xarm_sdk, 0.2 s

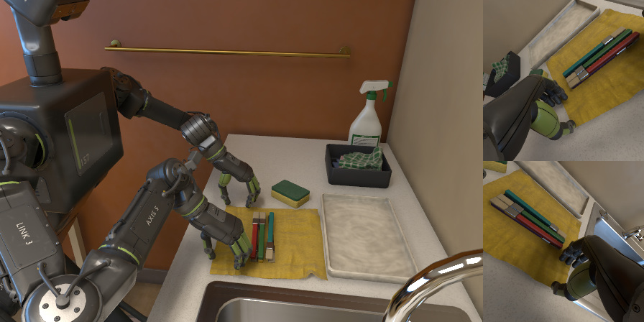R 422 -106 941, 0 0 -100, 100 5 0, 42, tips 15 19 124, 21 75 125, 4 75 125, -13 76 121, -28 78 109. L 419 105 941, 1 0 -100, -100 0 -1, 41, tips 15 -19 124, 21 -75 125, 4 -75 125, -13 -76 122, -28 -77 109. Base. Camera 538 -699 1483, -12 88 -46, 99 14 0
right.set_servo_cartesian([422.2, -105.8, 941.2, 179.9, -0.2, 92.6])
right.set_gripper_position(369)
right.move_thumb(14.9, 18.5, 124.2)
right.move_index(21.2, 75.1, 125.3)
right.move_middle(4.1, 75.3, 124.8)
right.move_ring(-12.7, 75.8, 121.5)
right.move_little(-27.8, 77.6, 109.1)
left.set_servo_cartesian([419.0, 105.0, 940.9, -179.4, -0.1, -90.1])
left.set_gripper_position(361)
left.move_thumb(14.5, -19.1, 124.1)
left.move_index(21.2, -75.0, 125.3)
left.move_middle(3.7, -74.9, 125.2)
left.move_ring(-12.6, -76.0, 121.9)
left.move_little(-27.6, -77.4, 109.2)
base.move(0.0, 0.0, 0.0)

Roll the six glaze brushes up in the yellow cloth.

right.set_servo_cartesian([423.2, -105.9, 937.2, 179.9, -0.2, 92.6])
right.set_gripper_position(368)
right.move_thumb(15.0, 17.7, 124.4)
right.move_index(21.4, 74.9, 125.4)
right.move_middle(4.1, 75.4, 124.7)
right.move_ring(-12.7, 75.6, 121.5)
right.move_little(-27.7, 77.7, 109.6)
left.set_servo_cartesian([420.2, 103.9, 935.9, -179.3, -0.1, -90.1])
left.set_gripper_position(362)
left.move_thumb(14.7, -18.9, 124.1)
left.move_index(21.2, -75.0, 125.2)
left.move_little(-27.6, -77.3, 109.2)
base.move(-0.1, -0.1, 0.0)
